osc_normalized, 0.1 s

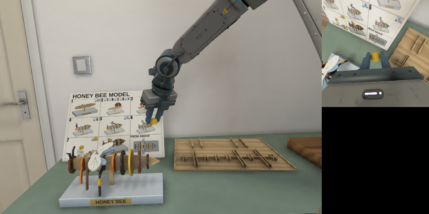R 564 290 182, 45 27 -85, 51 -86 0, 29. Base. Camera -131 263 355, 98 0 -18, -1 -100 -4

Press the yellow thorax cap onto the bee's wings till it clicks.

[-0.103, 0.109, 0.000, -0.003, 0.000, 0.053, 0.98, 0.000, 0.000, 0.000]
